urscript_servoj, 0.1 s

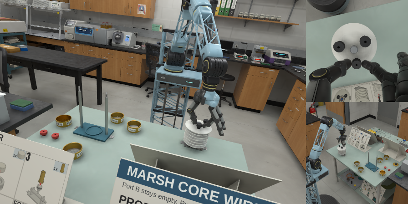R joints -14 35 9 97 -7 48 -49, 709 238 169, 0 0 -100, 27 96 0, 25, tips 0 -26 175, 30 107 171, 0 22 177, -30 108 170. Torso joints 517. Base. Camera 1526 151 619, -89 -17 -43, -24 96 11
servoj([-0.2407, 0.6089, 0.1511, 1.7013, -0.1166, 0.8359, -0.8501])
rq_move(213)
set_thumb([0.000, -0.026, 0.175])
set_index([0.030, 0.107, 0.171])
set_middle([0.000, 0.022, 0.177])
set_ring([-0.030, 0.108, 0.170])
set_torso([0.517])
set_base([0.000, 0.000, 0.0000])

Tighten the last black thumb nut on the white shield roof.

servoj([-0.1587, 0.6199, 0.2640, 1.7001, -0.2027, 0.8445, -1.2189])
rq_move(216)
set_thumb([0.000, -0.025, 0.175])
set_index([0.030, 0.107, 0.170])
set_middle([0.000, 0.021, 0.176])
